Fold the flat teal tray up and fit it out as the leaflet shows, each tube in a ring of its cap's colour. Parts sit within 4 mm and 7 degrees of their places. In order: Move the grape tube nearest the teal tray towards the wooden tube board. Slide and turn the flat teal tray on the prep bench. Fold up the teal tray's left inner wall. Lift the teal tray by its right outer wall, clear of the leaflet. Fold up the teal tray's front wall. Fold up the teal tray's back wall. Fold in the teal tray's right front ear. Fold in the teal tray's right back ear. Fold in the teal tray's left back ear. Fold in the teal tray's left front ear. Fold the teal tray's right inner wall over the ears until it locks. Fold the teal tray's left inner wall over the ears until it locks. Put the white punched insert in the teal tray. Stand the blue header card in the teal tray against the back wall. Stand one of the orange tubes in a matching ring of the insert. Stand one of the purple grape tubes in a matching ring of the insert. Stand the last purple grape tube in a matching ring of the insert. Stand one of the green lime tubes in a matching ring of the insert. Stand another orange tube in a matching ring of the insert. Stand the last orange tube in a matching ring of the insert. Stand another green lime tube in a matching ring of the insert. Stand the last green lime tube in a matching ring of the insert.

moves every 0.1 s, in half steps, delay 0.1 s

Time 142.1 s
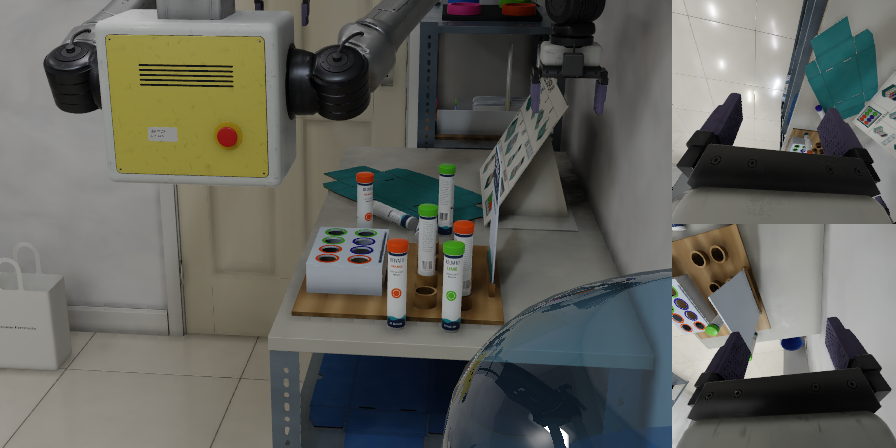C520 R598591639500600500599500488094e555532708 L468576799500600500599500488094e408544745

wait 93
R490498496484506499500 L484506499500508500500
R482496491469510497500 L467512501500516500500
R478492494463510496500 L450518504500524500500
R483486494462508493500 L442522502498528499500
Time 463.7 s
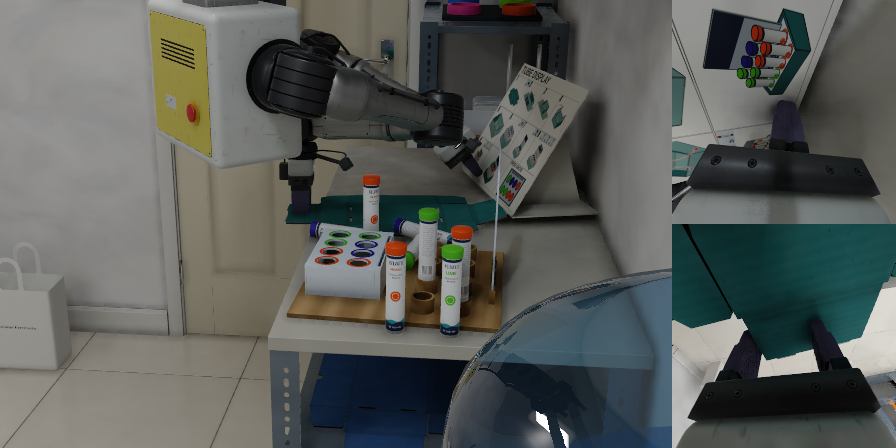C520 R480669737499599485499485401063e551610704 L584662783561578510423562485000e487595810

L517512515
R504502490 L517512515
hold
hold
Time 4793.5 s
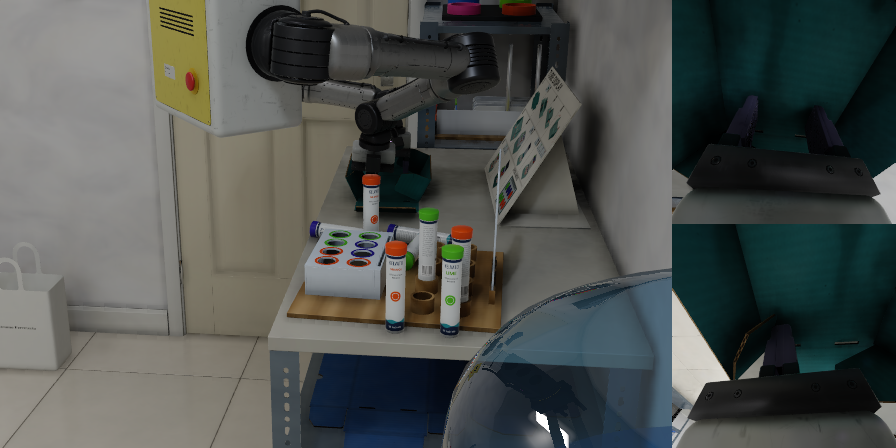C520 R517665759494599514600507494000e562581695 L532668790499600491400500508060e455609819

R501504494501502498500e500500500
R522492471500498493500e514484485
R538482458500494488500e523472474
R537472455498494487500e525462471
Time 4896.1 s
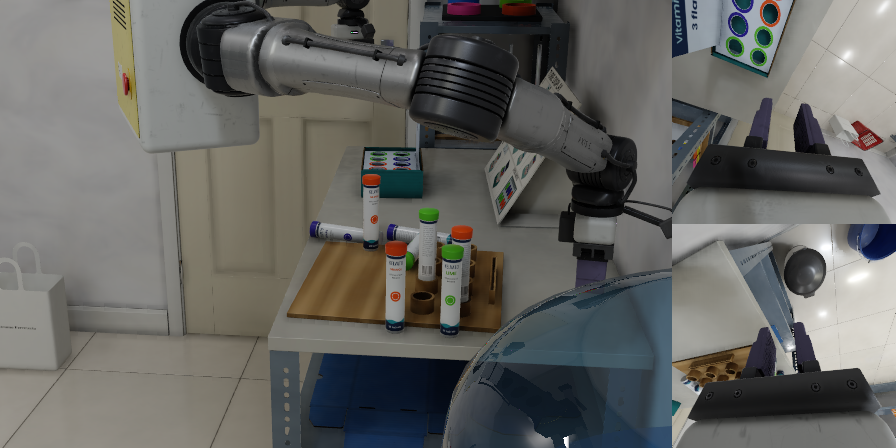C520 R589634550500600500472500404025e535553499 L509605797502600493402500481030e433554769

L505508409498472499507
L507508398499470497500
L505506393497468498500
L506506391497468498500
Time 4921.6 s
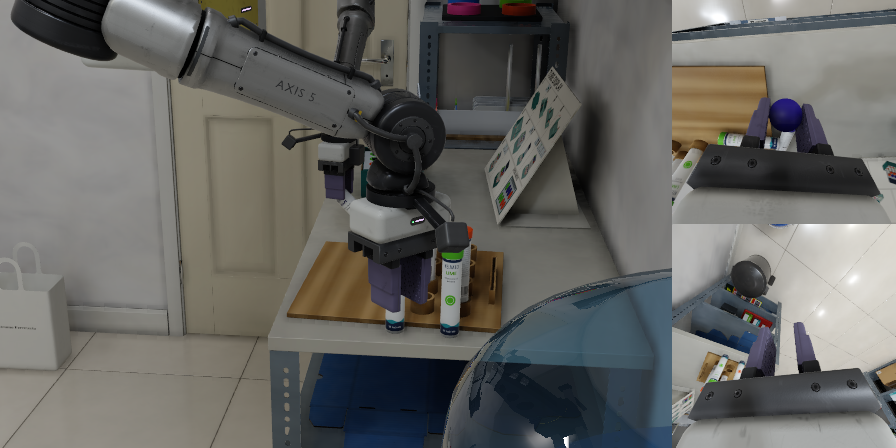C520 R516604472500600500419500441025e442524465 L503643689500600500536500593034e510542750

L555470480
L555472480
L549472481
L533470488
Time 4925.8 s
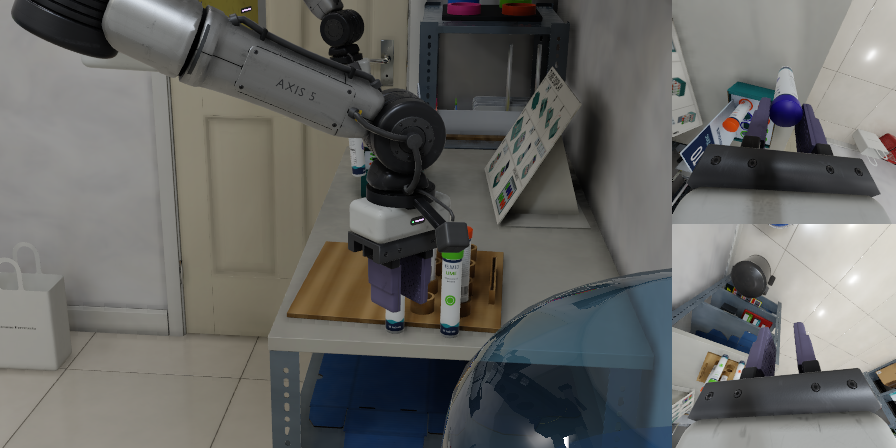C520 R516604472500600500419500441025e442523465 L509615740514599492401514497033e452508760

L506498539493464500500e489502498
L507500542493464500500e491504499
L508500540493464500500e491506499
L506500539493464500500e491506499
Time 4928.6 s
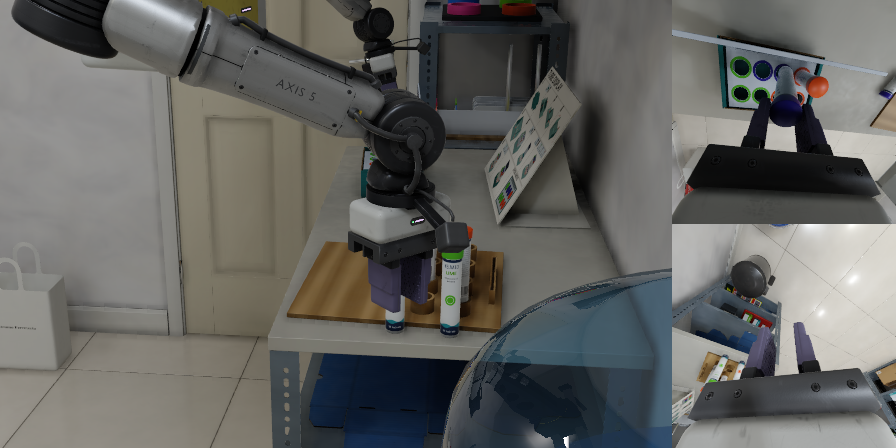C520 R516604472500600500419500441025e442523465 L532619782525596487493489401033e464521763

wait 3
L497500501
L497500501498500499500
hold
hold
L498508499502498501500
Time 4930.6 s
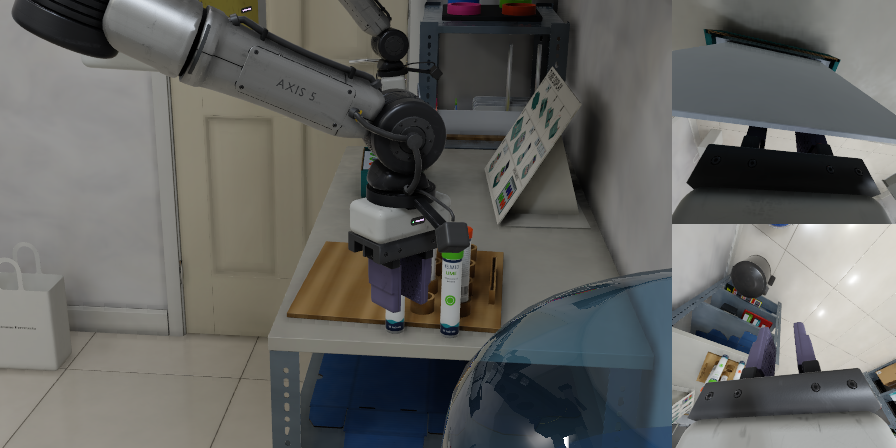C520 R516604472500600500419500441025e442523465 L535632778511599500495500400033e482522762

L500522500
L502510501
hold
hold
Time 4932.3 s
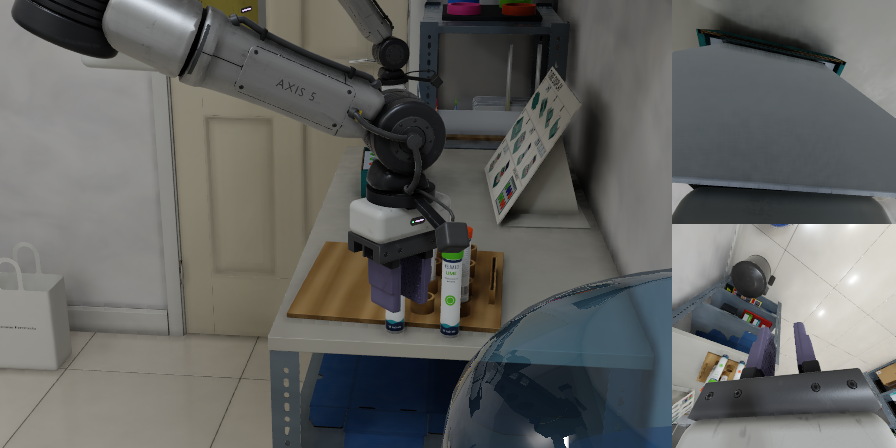C520 R516604472500600500419500441025e442523465 L535633778511599500495501400039e482523762

L494450501
L490442501
L486432500
L486426500e441472501
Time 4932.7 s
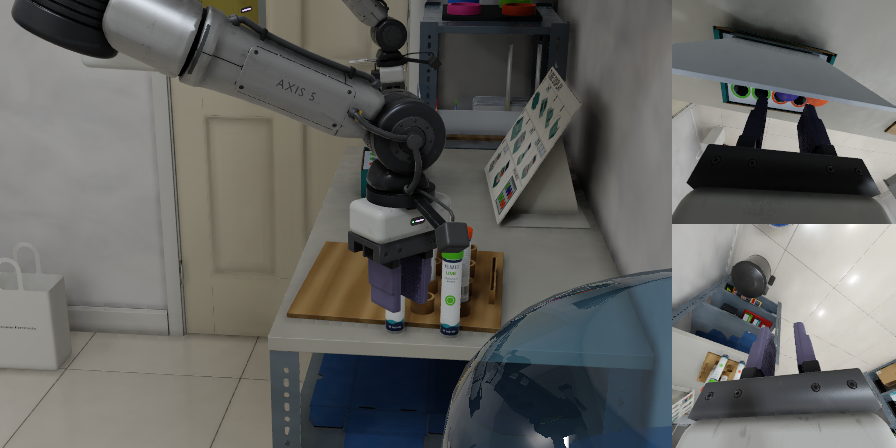C520 R516604472500600500419500441025e442523465 L533620778511599500495501400039e472516762

L493424500
L500434500
L500452500
L500472500
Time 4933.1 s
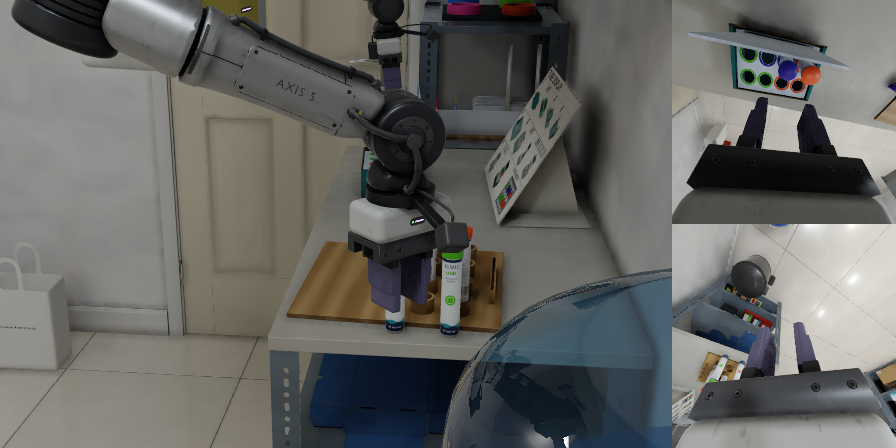C520 R516604472500600500419500441025e442523465 L532606779511599500495501400039e463511762

hold
hold
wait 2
R500502500
R500510500e498512499 L501510498e500512500
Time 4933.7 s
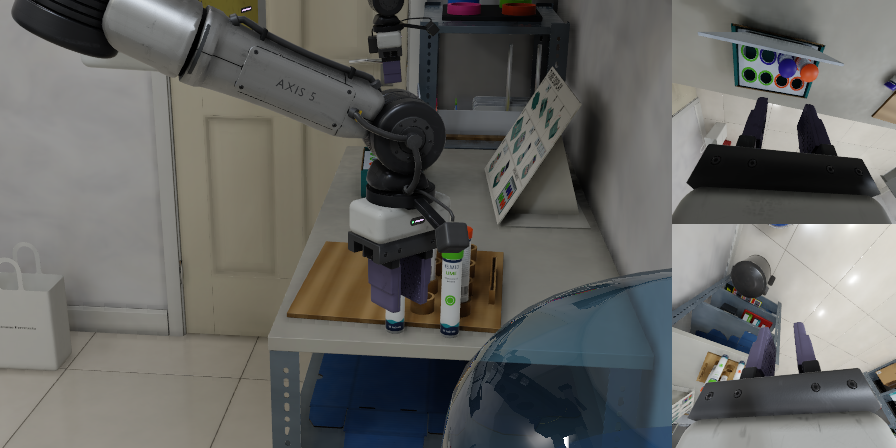C520 R516604472500600500419500441025e442523465 L532605779511599500495501400039e463511762

R500526500e498530499 L500526500e498528499
R498542499e498544499 L500542500e498544499
R500548500e500548500 L500548500e500550500
R500548500e500548500 L500550500e502548501
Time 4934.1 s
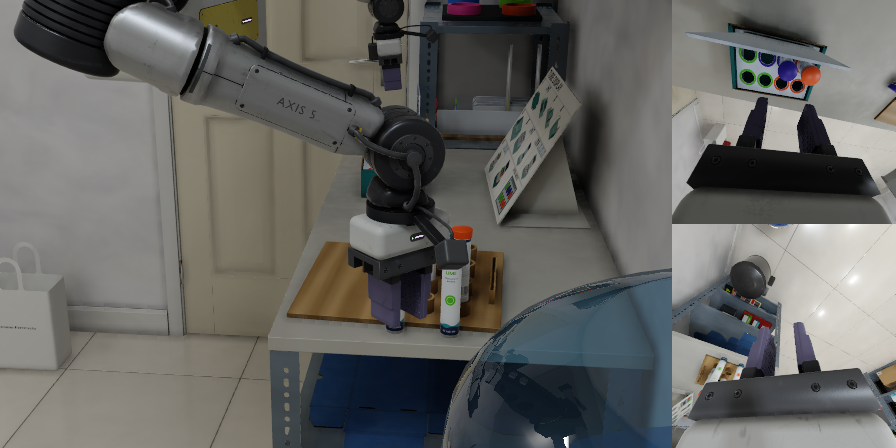C520 R516611472500600500419500441025e442531465 L532612779511599500495501400039e463519762

R500544500e500544500 L500544500e502542501
R500532500e498534499 L500530500e498534499
R500514500 L500514500e498516499
Le496506500
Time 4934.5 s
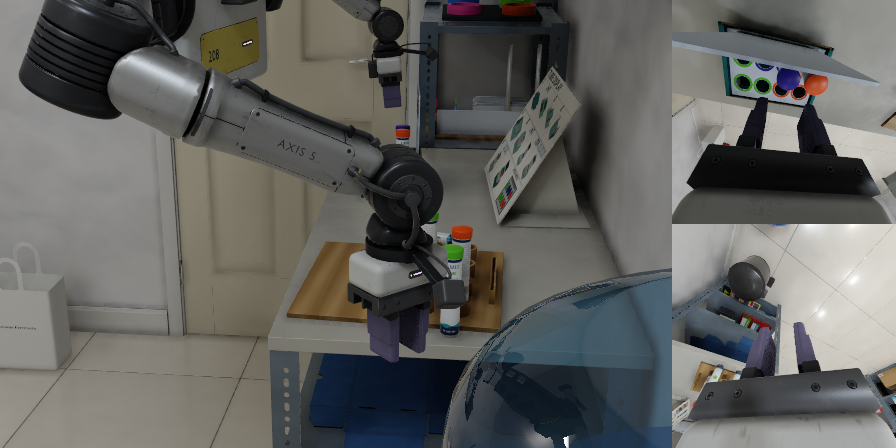C520 R516619472500600500419500441025e442539465 L532620778511599500495501400039e463526762

hold
hold
hold
L500500486502514501503
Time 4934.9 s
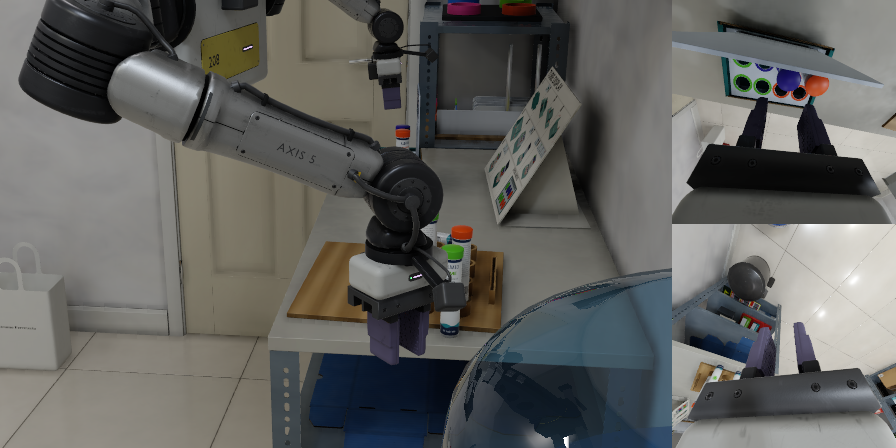C520 R516619472500600500419500441025e442538465 L532620778511599500495501400039e462526762

L502500471503530502507
L502500463503536502500
L502500463502538501511
L500500465503538499500
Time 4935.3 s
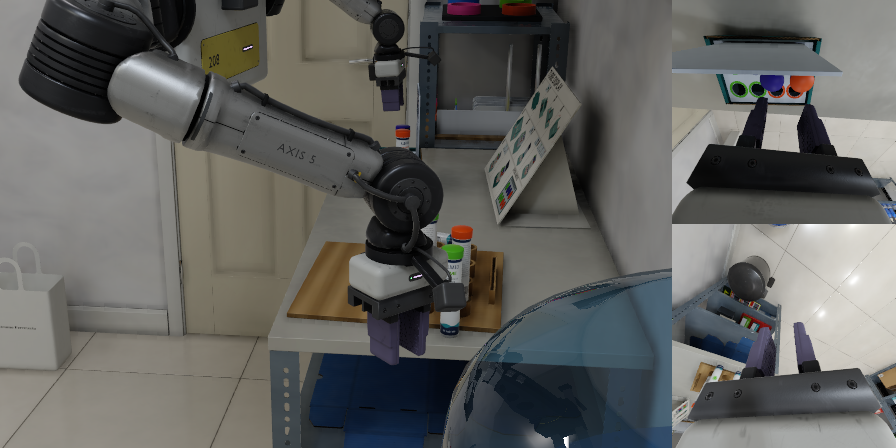C520 R516619472500600500419500441025e442538465 L532620771510600500471503404046e462525762

L502500463504536500507
L500500462503536502500
L502502463503538502504
L502502463503538502500
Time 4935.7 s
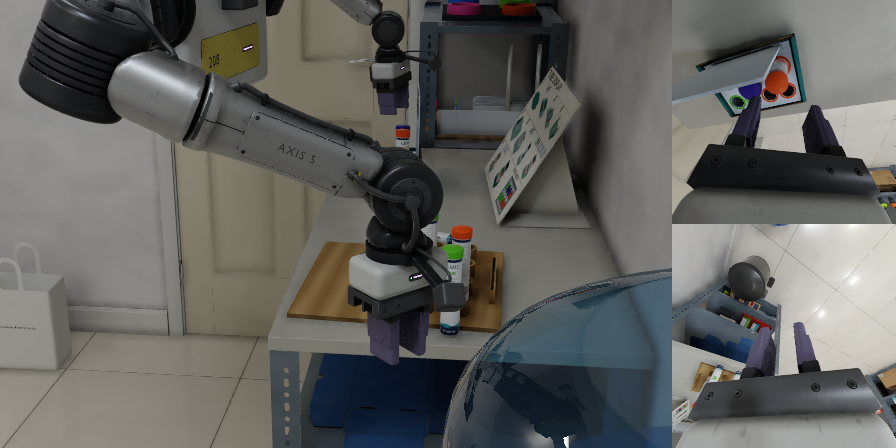C520 R516619472500600500419500441025e442538465 L532620764509600500445505417057e463524762

L502500463503538502503
L502500463502538501500
L502500463502536501500e502506501
L500500462502536501500
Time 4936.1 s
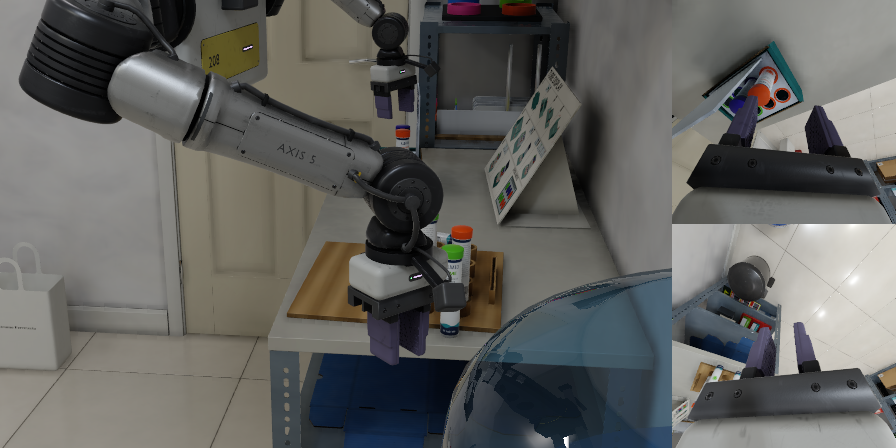C520 R516619472500600500419500441025e442538465 L533620756508600500424506435060e464524762

L500500462503538499500
L502500463503538499500
L502500463502536501500
L500500465502536501500
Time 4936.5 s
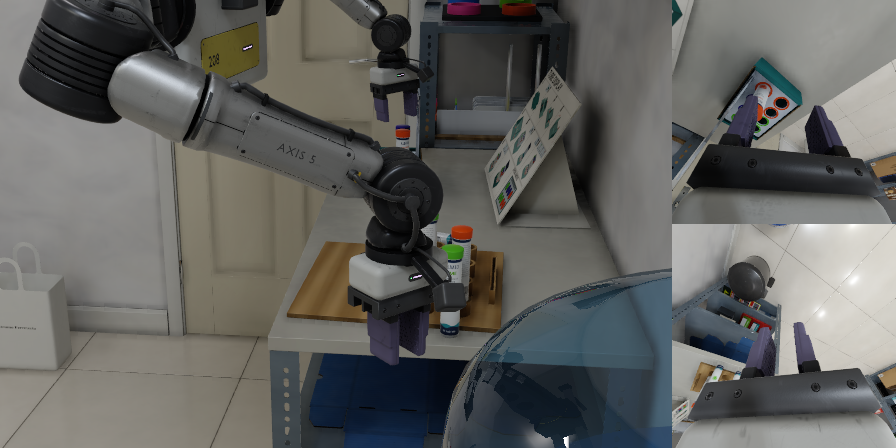C520 R516619472500600500419500441025e442538465 L533620747508600500409507459060e466524762

L502500463502538501500
L502500463502538501500
L502500463502538501500
L502500463502536501500e512510500
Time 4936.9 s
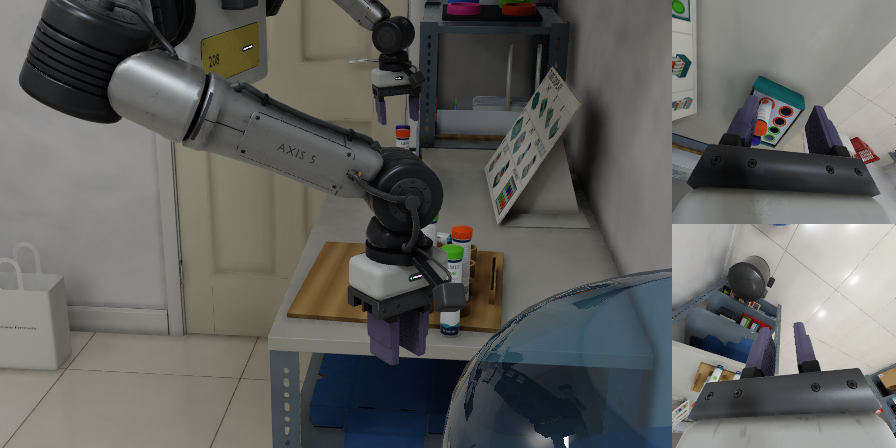C520 R516619472500600500419500441025e442538465 L533620739507600499401507487060e469524762

L502500463503536502500
L500500462502536501500
L502502463502538501500
L500502465502538501500
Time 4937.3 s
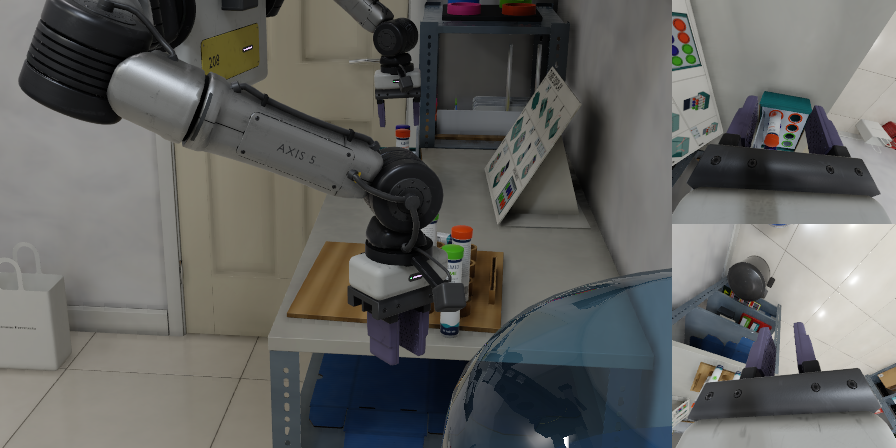C520 R516619472500600500419500441025e442538465 L533620731506600499401506515060e472525762

L502500463502538501500
L500500462502536501500
L502500463502536501500
L500500465502538501500
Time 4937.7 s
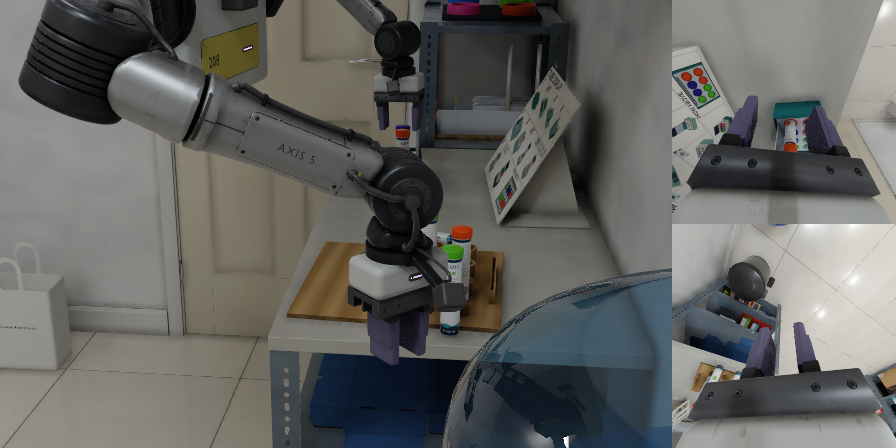C520 R516619472500600500419500441025e442538465 L533620724505600499409505542060e476526762

L500502465502538501500
L500506465502536501500e519520500
L502506466502536501500e522518499
L502506466502538501500e524512499
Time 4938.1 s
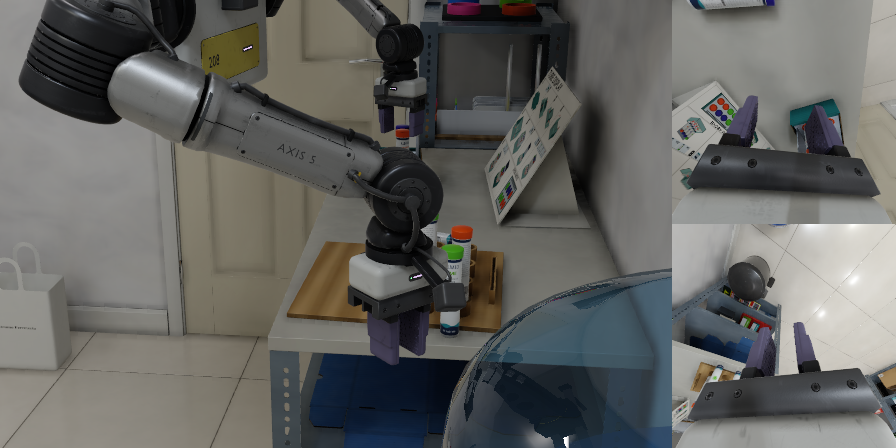C520 R516619472500600500419500441025e442538465 L533621716504600499425503566060e480529761

L502510466502538501500
L499512467502538501500
L499512467502536501500
L501512468502536501500
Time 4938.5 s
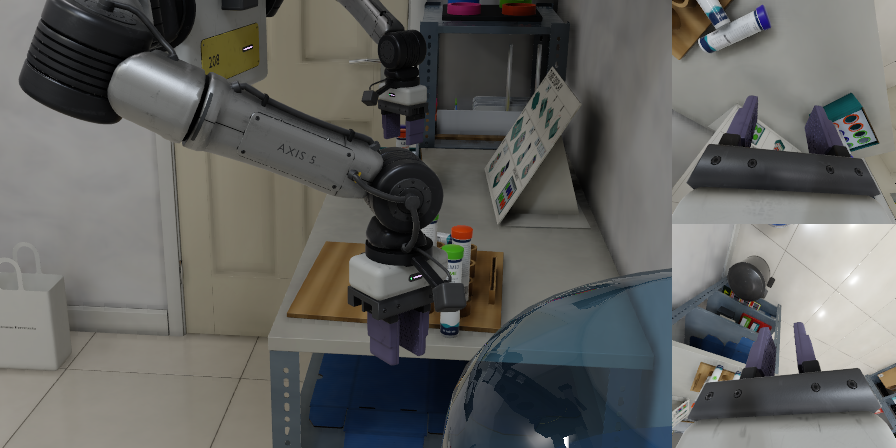C520 R516619472500600500419500441025e442538465 L533623709503600500446502584060e487532760

L503514469500538500500
L502516471500538500500
L500518469502536501500
L500520469501536503500
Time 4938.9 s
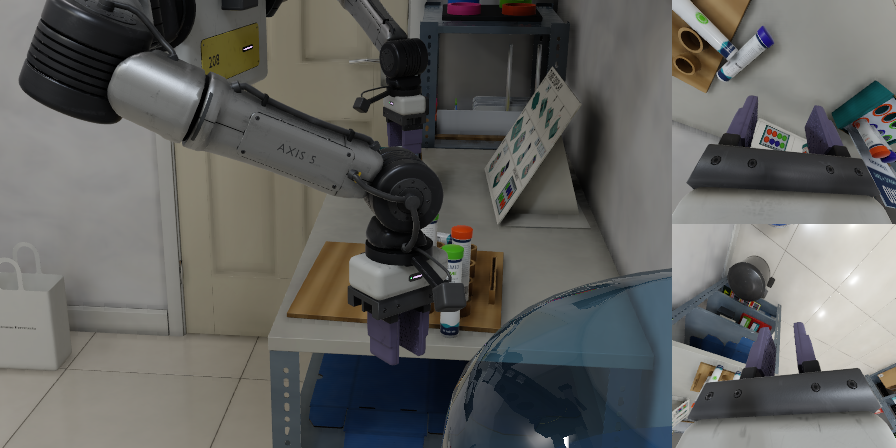C520 R516619472500600500419500441025e442538465 L534626702503600500472501596060e493537759

L502522471499538502500
L501522472500538500500
L501524472500538500500
L499524471502536501500
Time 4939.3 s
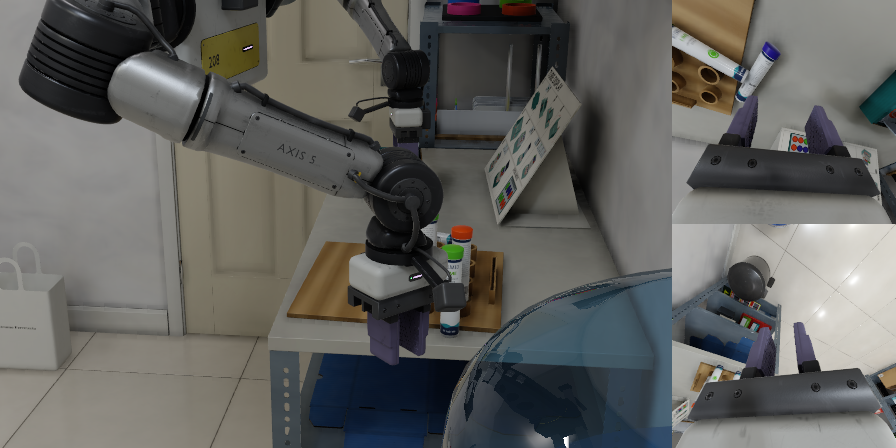C520 R516619472500600500419500441025e442538465 L534631696502600499500501600060e500542757

L501524472502536501500
L501524472501538503500
L501524475499538502500
L499526478500534500500
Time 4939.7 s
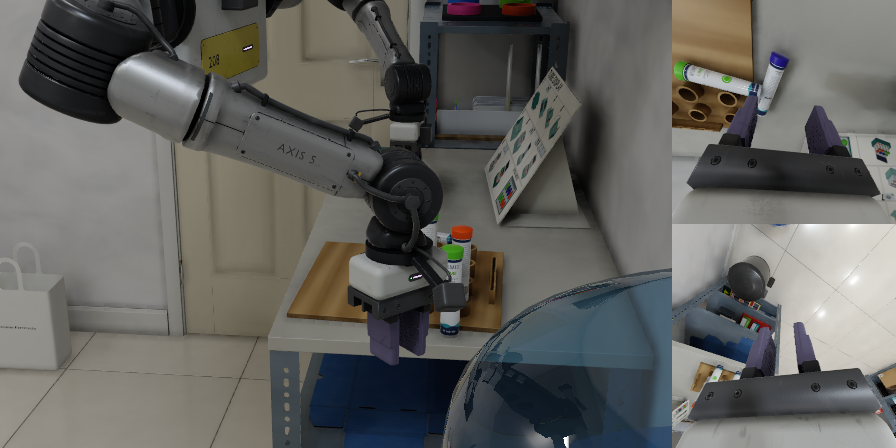C520 R516619472500600500419500441025e442538465 L534637690500600500528500596060e506548754

L499530483500528500500
L501536487500516500500
L501536491
L500524496
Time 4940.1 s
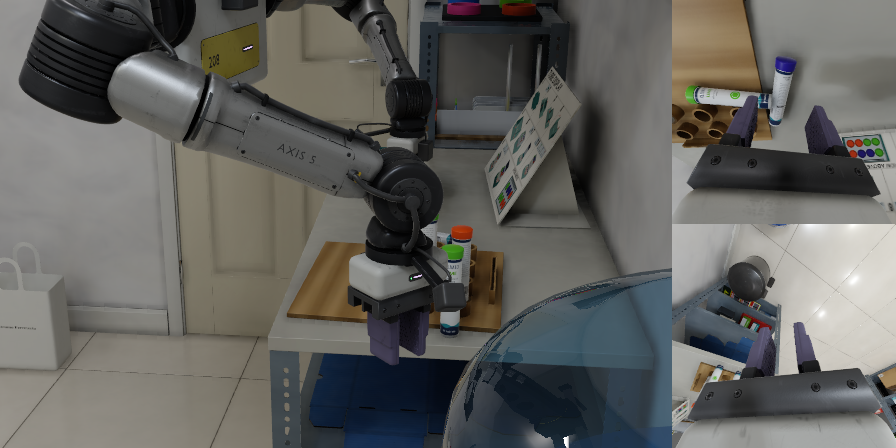C520 R516619472500600500419500441025e442538465 L534644687500600500541500591060e510553751

hold
hold
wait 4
L492518505
L484536507500498500497
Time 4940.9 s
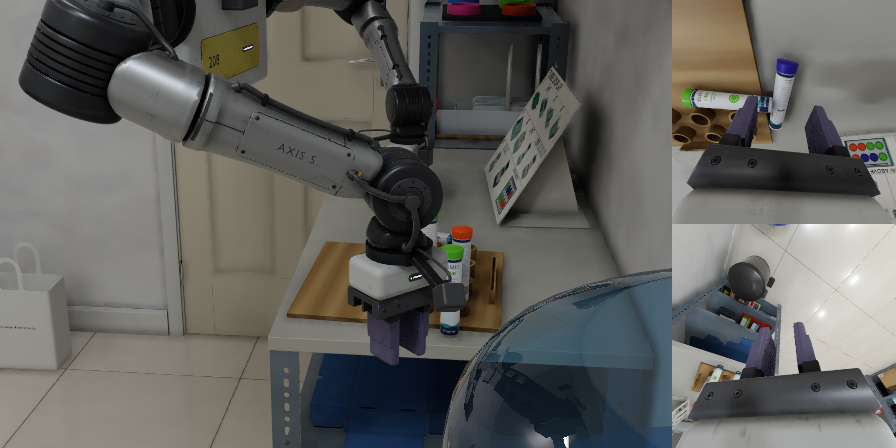C520 R516619472500600500419500441025e442538465 L534645687500600500541500591060e510554751

R500500500 L479550508e511516490
L480554506
L487550506
L489544503
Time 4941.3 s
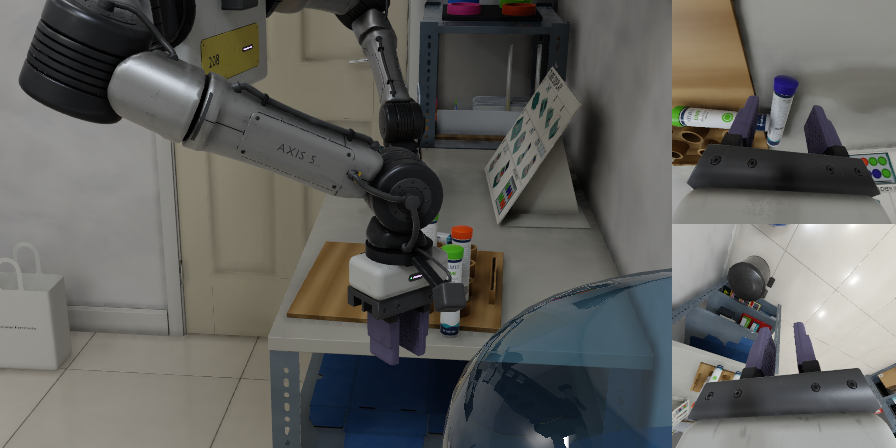C520 R516619472500600500419500441025e442538465 L530656688500600500540500592057e512558749

L494540501
L497540501
L500538500
L500532500
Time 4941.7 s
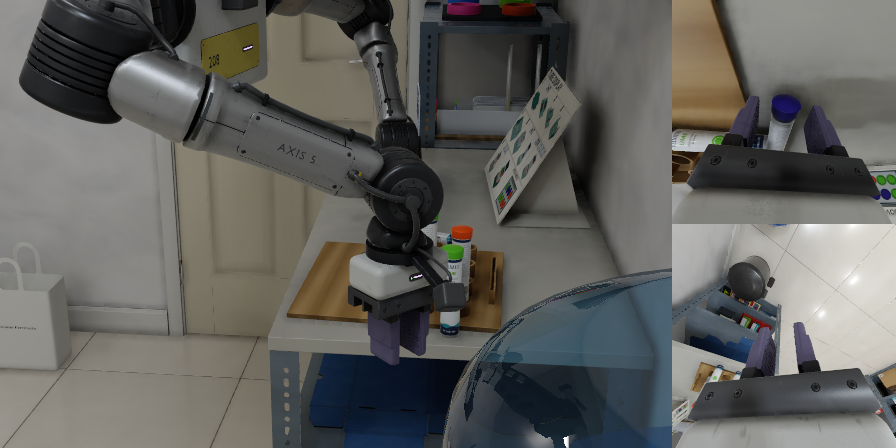C520 R516619472500600500419500441025e442538465 L529665689500600500540500592057e514563746

L500518500
hold
hold
L502500501500498500497
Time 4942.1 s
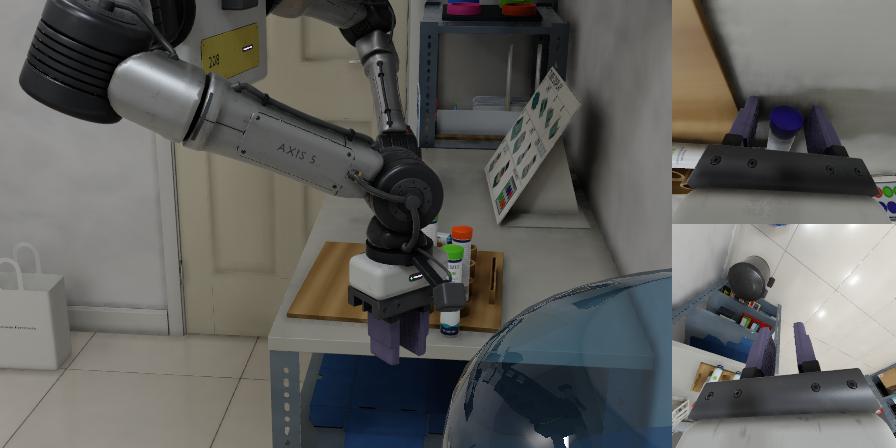C520 R516619472500600500419500441025e442538465 L529669689500600500540500592057e515565745

L502500501500498500496
L500500500500500500500
hold
L500500500500500500497
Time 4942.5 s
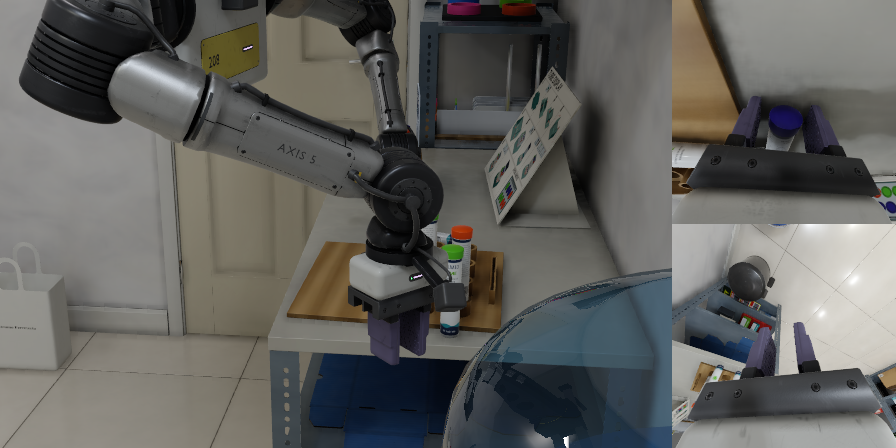C520 R516619472500600500419500441025e442538465 L529669689500600500539500592053e515565745

hold
L500500500500500500497
hold
L500500500500500500497
